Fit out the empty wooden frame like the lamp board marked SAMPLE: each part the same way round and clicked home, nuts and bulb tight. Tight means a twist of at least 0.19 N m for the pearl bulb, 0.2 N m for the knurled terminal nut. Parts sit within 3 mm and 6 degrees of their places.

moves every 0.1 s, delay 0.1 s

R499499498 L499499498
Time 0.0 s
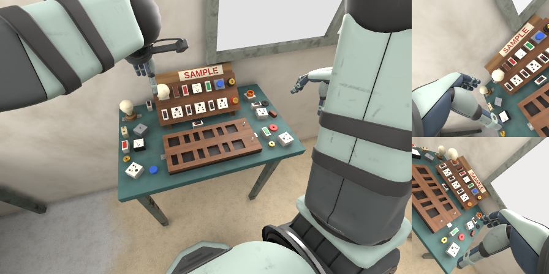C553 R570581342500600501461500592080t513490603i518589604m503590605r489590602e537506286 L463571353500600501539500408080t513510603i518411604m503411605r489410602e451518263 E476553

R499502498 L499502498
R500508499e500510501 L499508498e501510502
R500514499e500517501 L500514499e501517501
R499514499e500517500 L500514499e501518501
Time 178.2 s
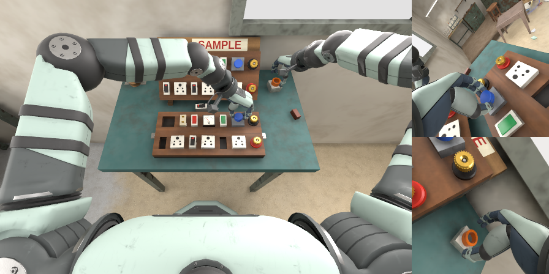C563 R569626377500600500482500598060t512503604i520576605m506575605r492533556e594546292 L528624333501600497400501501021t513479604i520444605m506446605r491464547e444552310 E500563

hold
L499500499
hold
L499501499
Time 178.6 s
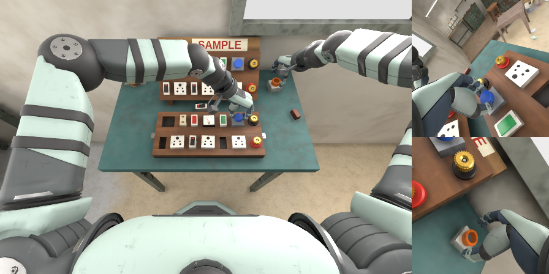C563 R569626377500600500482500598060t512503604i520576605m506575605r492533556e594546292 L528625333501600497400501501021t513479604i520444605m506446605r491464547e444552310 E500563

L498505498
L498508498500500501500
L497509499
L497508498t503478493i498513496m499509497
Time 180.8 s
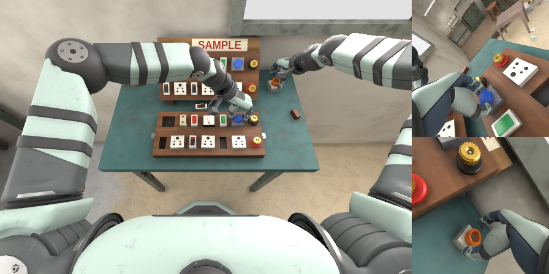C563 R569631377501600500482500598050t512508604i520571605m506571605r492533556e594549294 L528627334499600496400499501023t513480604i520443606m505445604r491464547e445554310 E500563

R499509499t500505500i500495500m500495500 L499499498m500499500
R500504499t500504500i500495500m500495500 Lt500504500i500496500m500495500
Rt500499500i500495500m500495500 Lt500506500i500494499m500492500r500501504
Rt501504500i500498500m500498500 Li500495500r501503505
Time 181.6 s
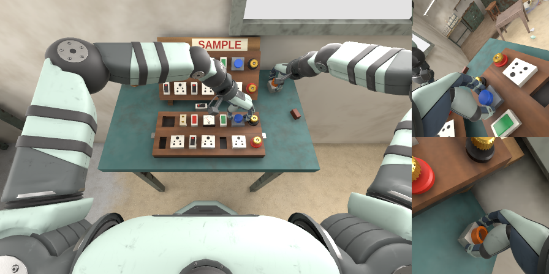C563 R569635377501600500482500598039t513513604i520565605m505565605r492533554e594551294 L528627334499600496400499501037t513486604i520436605m505436605r492466553e445554310 E500563

R499485500t502525494m500488497r500500498 L497490497500499500500t500505500i500495500m501495500
R498473499r500500498 L492481493500496500500t500508500i500492500m500492500
R494468491500498500500r500500498 L481476484501490500500t500511500i500489500m500490500
R489471481500496500500 L471475476501484500500t500511500i500489500m500489500
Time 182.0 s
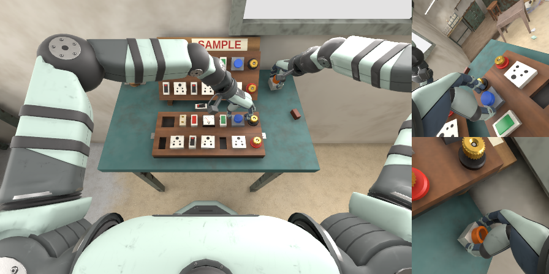C563 R568629377501600500482500598038t513514604i520565605m505565605r492533552e594548293 L527623332499600496400499499045t512489605i520432606m505432605r492466555e442551309 E500563

R481476467500493500500r500500498 L462478473500479500500t500509500i500491500m500491500
R474480455500490500500 L457482474500476500500e453488484
R469484448500488500500 L453485478501473500500
R466486446500487500500t501525494r500501498e514490479 L451488482501472500500
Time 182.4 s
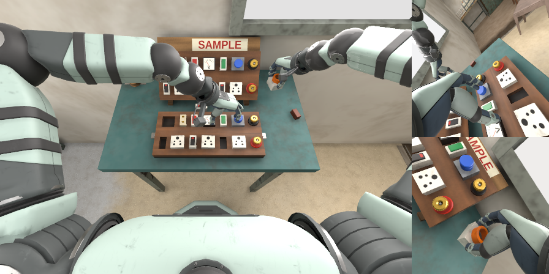C563 R562619364501600500473500596038t513514604i520565605m505565605r492533550e599540285 L512614323500600497405500470068t512501605i520420606m505420605r492466555e424544304 E500563

R464488447500487500500e510493483 L449490490500471500500
R462490449499486500500 L448491498500470501500
R460491451499484500500 L448493506500470501500
R458492453499483500500r500501499 L449494513500471500500
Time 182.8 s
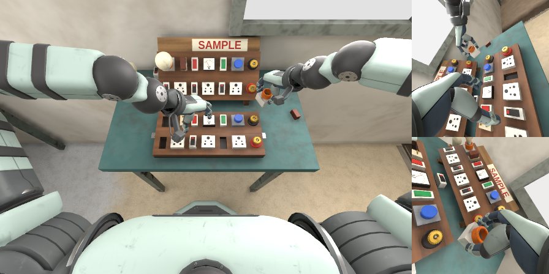C563 R545614340501600500452501588038t512514604i520565605m505565605r492534548e604534276 L488609320502600499430500429069t512502605i520420606m505420605r492466555e404538291 E500563

R455493455500483500500 L452495520500472500500e480501483
R452493459500482500500 L454496525500473501500e486502488
R448494464499480500500 L457497530500474501500e491502492
R444496470499478500500 L460497533501476501500e495502496
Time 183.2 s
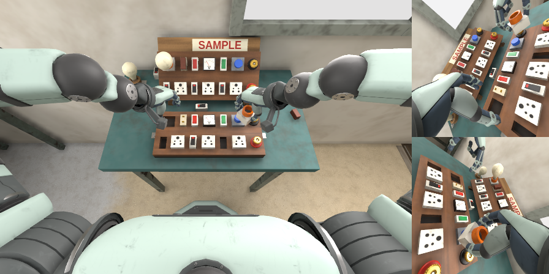C563 R528612324502600501433501575038t512514604i520565605m505565605r492535547e600530278 L470608328502600499460500408069t512502605i520420606m505420605r492466555e398539286 E500563

R441497478500477500500 L462498536501478501500e500503501
R439498488500476501500 L464499538500479501500e502503504
R439501499499476501500 L466500539500480501500
R439503510500476501500 L468500541500481501500
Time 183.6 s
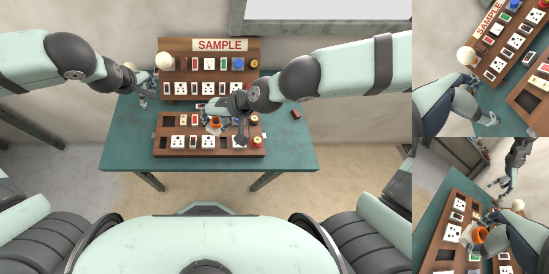C563 R500611314502600500410502544038t512514604i520565605m505565605r492535547e578526291 L452607346502600500497500400069t512502605i520420606m505420605r492466555e398540286 E500563

R442505520500477501500 L470500542501482501500
R446508527500479501500e450522526 L471500543501483501500
R453513530500482501500e452527523 L473501544501483501500
R462517530501485501500e456529518 L474501544500484501500
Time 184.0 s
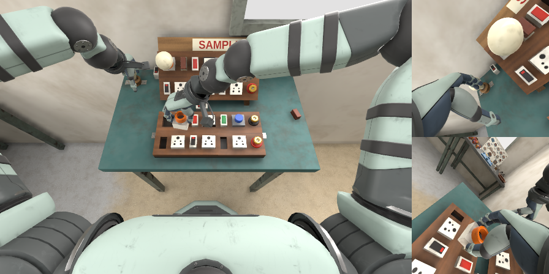C563 R478613322502600499401502516038t512514604i520565605m505565605r492535547e562531299 L440607362501600500521500402069t512502605i520420606m505420605r492466555e402540290 E500563

R477522522501491500500 L477502542500485501500
R489523511501496500500 L479503539501487501500
R498518503 L484503531501490500500
R501512500 L488504523501492500500
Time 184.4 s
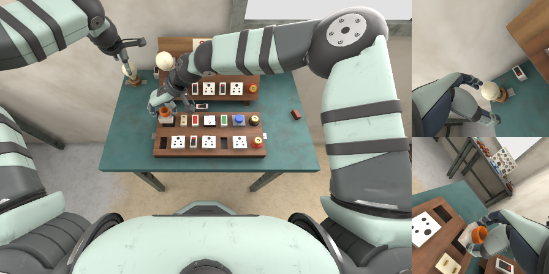C563 R466623331502600500400502500038t512514604i520565605m505565605r492535547e547542305 L429609382501600500543500410069t512502605i520420606m505420605r492466555e416544300 E500563

R501506499 L494505513
L498505505501498501500
L499503500
hold
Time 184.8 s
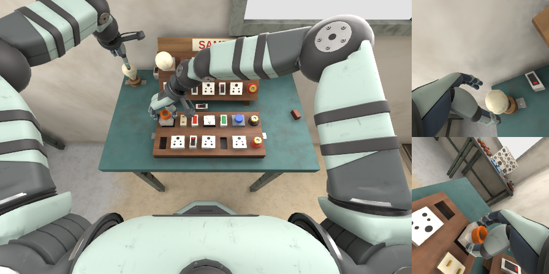C563 R466626331501600500400501500038t512514604i520565605m505565605r492535547e547543305 L426611387500600500548500412069t512502605i520420606m505420605r492466555e419546302 E500563

L501499498
hold
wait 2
R502499499t503525494r500501500 L502499498
R503499499 L503498498
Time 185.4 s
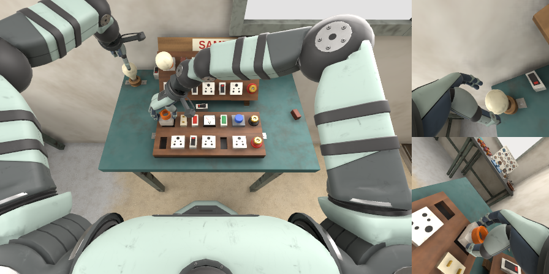C563 R466626331502600500400502500038t512514604i520565605m505565605r492536547e547543306 L426612387500600501549501413069t512502605i520420606m505420605r492466555e419546303 E500563

hold
hold
hold
R502503499500500501500
R502506499500501502500
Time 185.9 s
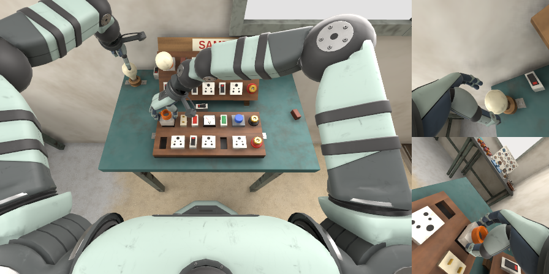C563 R466626331502600500400502500038t512514604i520565605m505565605r492536547e547543306 L427612387500600501549501413069t512502605i520420606m505420605r492466555e419546303 E500563

R502506499
R501504499
R501503498
R501502498
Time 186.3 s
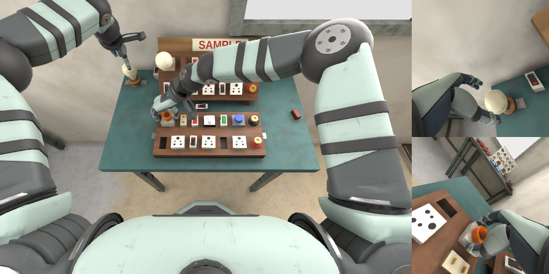C563 R467628331500600500400500501038t512514604i520565605m505565605r492536547e548545306 L427612387500600501549501413069t512502605i520420606m505420605r492466555e419546303 E500563

hold
hold
R501504498500507499500t504535488i499482496m499482494
R501507498499514499500t505540484i498479495m499480493
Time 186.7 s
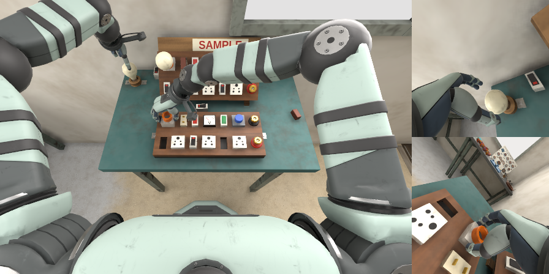C563 R467629331500600500400500502038t512514604i520565605m505565605r492536547e548545306 L427612387500600501549501413069t512502605i520420606m505420605r492466555e419546303 E500563

R502508499499514499500t505542483i498478494m499478492
R503510499500511499500
R503511500t510542482
R503511501
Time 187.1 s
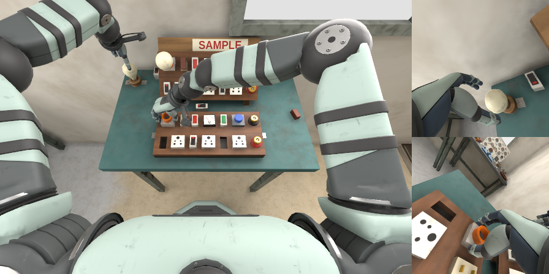C563 R466631331500600500402500519037t506515604i521563605m506565605r492536547e548546307 L427611388500600501549501413069t512502605i520420606m505420605r492466555e419547304 E500563

R503510501 L501500500
R504512500t510541483i497479494
R504514500499502499500
R504517501
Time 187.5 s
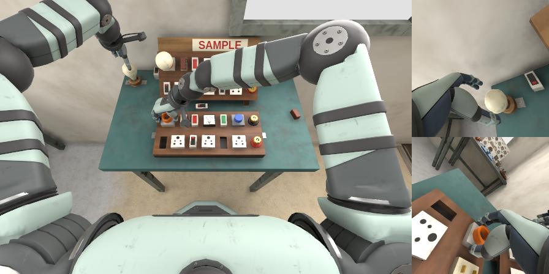C563 R466631331500600500402500520037t506515603i521563605m506565605r492536547e547546308 L427611388500600501549501413069t512502605i520420606m505420605r492466555e419547304 E500563

R505518501
R506519501
hold
hold
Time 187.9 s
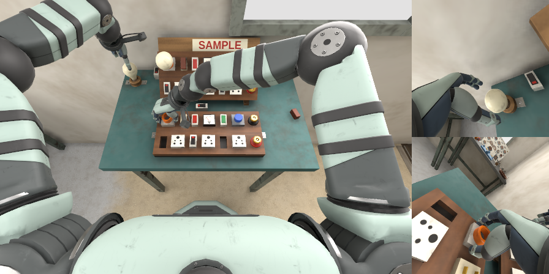C563 R466632332500600501402500520036t505514603i520562605m506565604r492536547e547547308 L427611388500600501549501413069t512502605i520420606m505420605r492466555e419547305 E500563

hold
R505513502499495498500t506523495i499490498m499489497
R505508503499489498500t500501500i500500501m500499500
R504503503499487499500t499500500i500501500m500500501
R503499502500487500500t497500500m500500501e501506502
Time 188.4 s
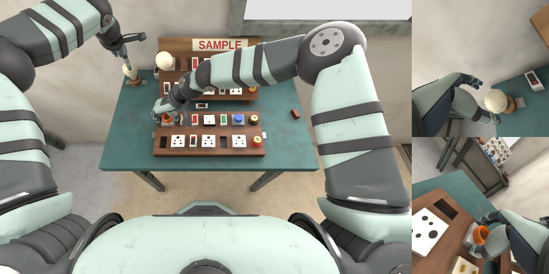C563 R466632332501600500400501510040t507513604i521565605m506566604r492536547e547547308 L427612388500600501549501413069t512502605i520420606m505420605r492466555e419547304 E500563

R503496500t498500500m499500500
R502495499501497500500t499499500i499499500m500501500
R502490499t500495499i499502500m500504499
R502485500t503494500i499505500m500507500r500499504
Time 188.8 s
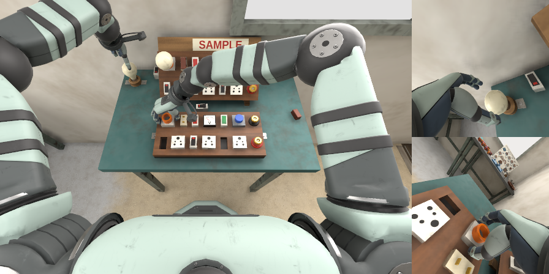C563 R467631331501600500400501500043t505512604i521567605m506568605r492536547e548547307 L427611387500600501549501413069t512502605i520420606m505420605r492466555e419546302 E500563

R502482500t505496501i499505500m500506500r500497505
R501482500t506499501i500503500m499502500r500498506
R501485500i500499500m499499500r500499505
R501490499t503501500m500497500
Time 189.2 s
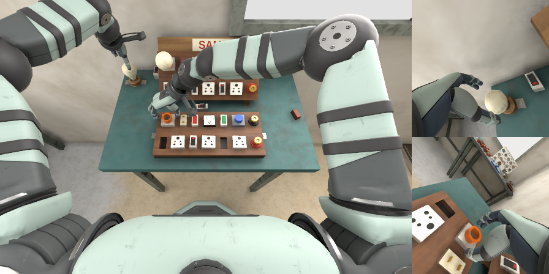C563 R467625332501600501400501500053t509507604i520572605m506574605r492534552e548543305 L427611387500600501549501413069t512502605i520420606m505420605r492466555e419546303 E500563

R501495499r500500502
R501498499t501501500
R501499499m500499500
hold
Rt500503500i500498500m500499500
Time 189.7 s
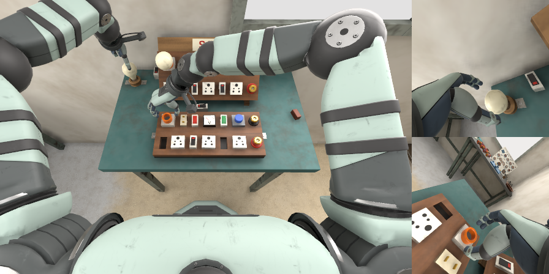C563 R467622332501600501400501500050t512508604i520570605m506571605r492534555e549541305 L427612387500600501549501413069t512502605i520420606m505420605r492466555e419546303 E500563

Rt500506500i500495500m500495500
Rt500509500i500492500m500492500
Rt500511500i500490500m500490500
R501500499t500511500i500489500m500489500
Rt500502500i500498500m500498500
